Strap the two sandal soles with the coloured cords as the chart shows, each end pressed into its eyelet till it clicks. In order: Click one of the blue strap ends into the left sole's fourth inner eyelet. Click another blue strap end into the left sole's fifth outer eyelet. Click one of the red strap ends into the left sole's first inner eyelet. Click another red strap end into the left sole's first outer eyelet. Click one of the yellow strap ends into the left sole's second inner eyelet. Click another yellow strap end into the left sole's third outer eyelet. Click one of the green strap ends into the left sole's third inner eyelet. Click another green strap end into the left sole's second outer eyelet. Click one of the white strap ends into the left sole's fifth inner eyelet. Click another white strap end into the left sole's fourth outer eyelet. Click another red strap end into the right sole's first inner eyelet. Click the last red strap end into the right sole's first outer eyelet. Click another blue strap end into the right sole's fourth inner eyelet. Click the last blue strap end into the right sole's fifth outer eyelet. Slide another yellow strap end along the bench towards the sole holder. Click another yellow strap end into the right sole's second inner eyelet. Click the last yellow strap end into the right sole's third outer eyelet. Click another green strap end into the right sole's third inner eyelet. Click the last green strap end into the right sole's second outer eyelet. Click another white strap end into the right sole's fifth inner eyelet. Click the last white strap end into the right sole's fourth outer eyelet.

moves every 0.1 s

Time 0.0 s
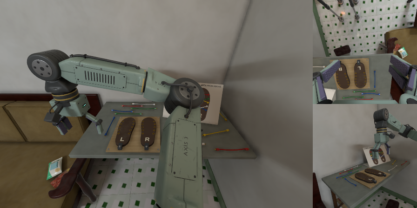C532 R434580327500600500400500506120e521542325

hold
B504500500
B515500500
B531501500
B544501500
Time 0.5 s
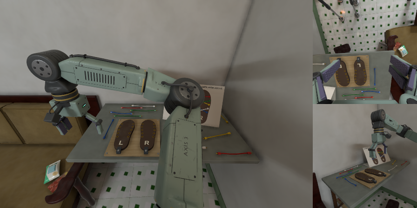C532 R434579327500600500400500506120e521542326

B553501500
B558501500
B557501500
B553501500
B545501500
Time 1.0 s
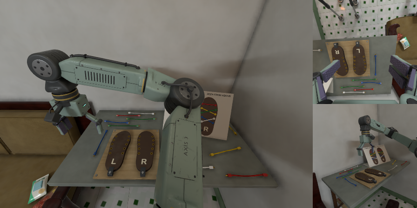C532 R434580327500600500400500506120e521542322

B533501500
B518500500
hold
hold
hold
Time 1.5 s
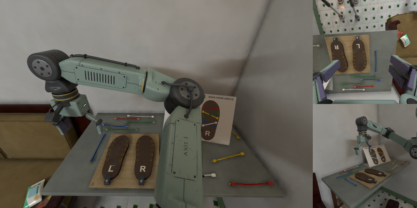C532 R434579327500600500400500506120e521542325

hold
hold
hold
R490502502499501503460
R478504504497502508460
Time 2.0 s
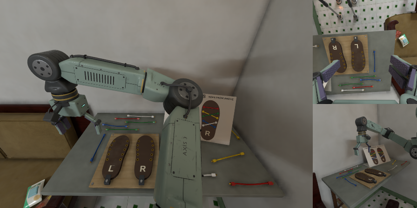C532 R432580328498600499400498506120e520542325

R463506506496503513460
R450507509495504517460e484519511
R441506511494505520460e481523512
R438505512493505522460e480526512
R436502514493506523460e479528511
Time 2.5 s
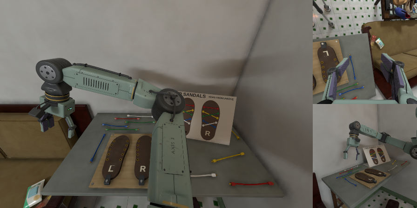C532 R402583333464593489407466517079e511553331

R434500515494507523460e478528509
R435497516494508523460e476528508
R438495517494508523460e478527506
R438493519495509524467e478527504
R437490520495509525500e477527502
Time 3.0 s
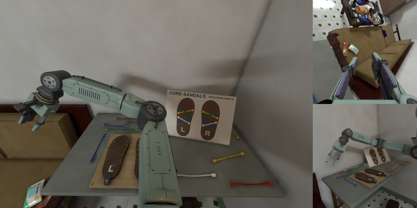C532 R367581342428568487432435535033e497567335

R438487521495510526500
R440485523495511527500
R442482525495512528500
R443479527496513529500e470528493
R448475528496514531500e468525491
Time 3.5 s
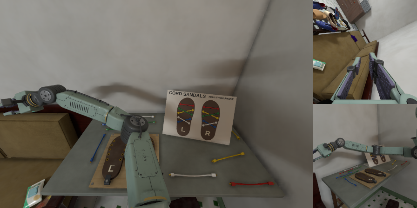C532 R335571354403526499478417552023e480582333

R453472528496515533500e466525488
R466474525497514531500e472521488
R477476520499513527500e474520487
R484475517499512525500e467532480
R489477513499512524500e459546470
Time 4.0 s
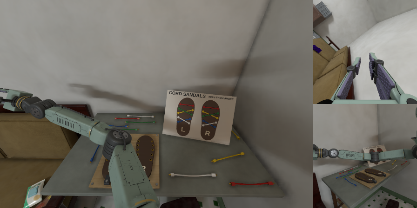C532 R320558364405477521531423555023e463594325

R495482514498512522500
R500481515498513523500
R506483514498514523500
R513482512498516525500
R520482511496518527500
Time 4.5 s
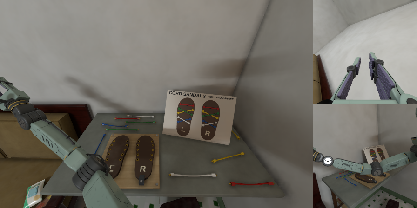C532 R323547371431442543572447545023e443611305

R529484509494521529500
R539487508492524530500e471494466
R545494507489526528500e476489471
R550500506486527526500
R552507505482527524500
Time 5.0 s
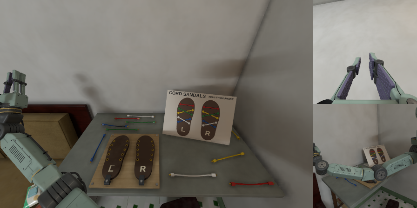C532 R345543375490433574599497511023e429609288

R552515505478525521500
R550520504474524518500
R546526504470522516500
R541529504467518513500
R537533504464513510500
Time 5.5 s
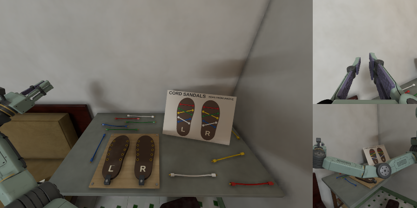C532 R369556378534481592593517469023e421599277

R534536505462508508500
R530538505461504506500
R529543506461499505500
R529548505462495503500
R529553504466491501500
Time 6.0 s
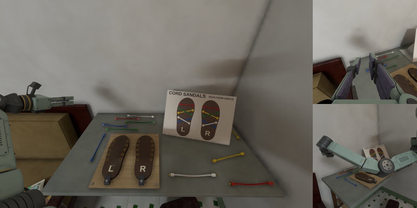C532 R385580380533547582593497464023e417592270

R529556500471488499500
R532558495476487495500
R534556491480487491500
R533549487486488489500
R531543485490489488500e505532483
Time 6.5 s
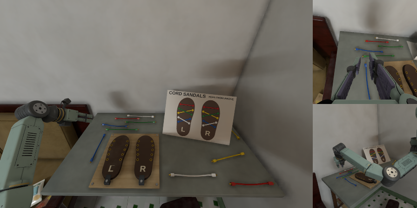C532 R403609376524571566597475492023e417603261

R526539486493491489500
R517535491496495492500
R509537495
R502538499499500499500
R500538500
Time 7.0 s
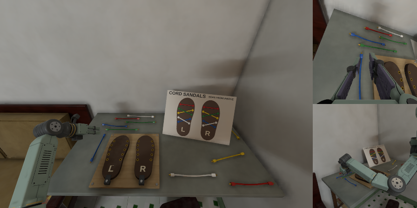C532 R409629373526572564594466500023e421617255

R500532500
R500522500
R500513499
hold
R499501500
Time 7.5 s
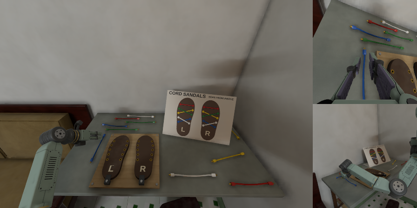C532 R409638373526572564594466500023e424623253

hold
R500500500
R501501502
R501503508
R502506514
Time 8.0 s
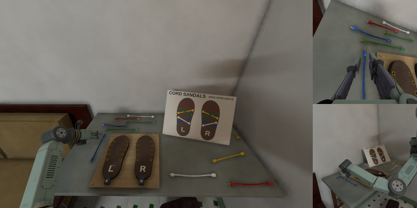C532 R409639374526572564594466500023e424622255

R503509519
R504511519
R504511515
R503509509500499500500
R502506505
